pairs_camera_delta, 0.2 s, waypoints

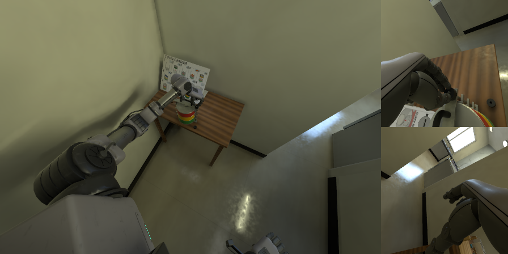R 318 511 545, 44 60 67, 78 -62 5, 96, tips 15 -12 123, 26 105 124, 5 106 125, -16 106 122, -40 102 103. L 42 -150 861, 1 50 87, -99 10 -5, 8, tips 11 -36 124, 21 -58 125, 5 -61 127, -11 -40 66, -27 -38 59. Base. Head 55 60. Camera 883, 0 -50 -87

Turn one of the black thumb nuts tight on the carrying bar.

R: position x=+0 y=+0 z=+0 thumb thumb_x=+0 thumb_y=+0 thumb_z=+0 | L: position x=+1 y=+0 z=-1 rotation rx=-0.1 ry=+0.2 rz=+0.1 grip=+2 thumb thumb_x=+3 thumb_y=+0 thumb_z=+1 index index_x=+0 index_y=+0 index_z=+1 middle middle_x=+0 middle_y=-4 middle_z=+1 ring ring_x=+0 ring_y=+0 ring_z=+0 little little_x=+0 little_y=+0 little_z=+0 | base forward=+0 left=+0 turn_left=+0.0
